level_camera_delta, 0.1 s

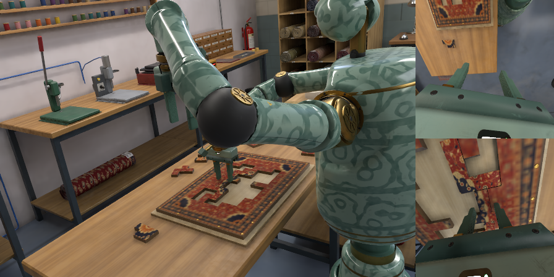R -11 609 1176, 0 100 1, -82 0 57, 41. L -85 243 764, 1 100 1, 60 0 -80, 69. Base. Camera 1511, -4 36 93, 99 12 0

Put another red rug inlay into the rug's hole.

R509474505 L486524511499483500500
